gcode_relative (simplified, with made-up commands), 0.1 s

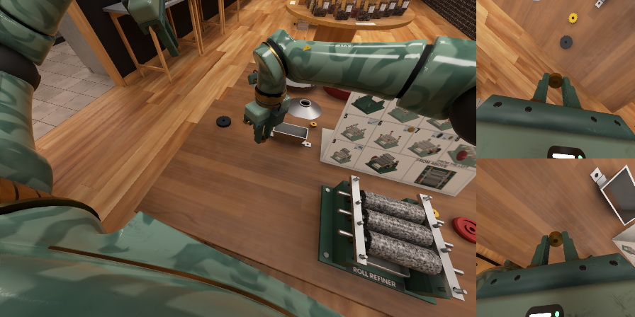R 477 93 973, 0 0 -100, 87 -50 0, 25. L 524 378 1148, 35 -1 -94, -81 -50 -30, 25. Base. Camera 151 29 1320, 53 23 -82, 40 -92 0

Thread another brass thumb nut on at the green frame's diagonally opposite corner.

T1 G91 G1 X0.0 Y0.0 Z0.0 A0.0 B0.0 C0.0 S15.4
T2 G91 G1 X0.0 Y0.0 Z0.0 A0.0 B0.0 C0.0 S0.2
M100 (base) 2.8 -3.7 -3.5
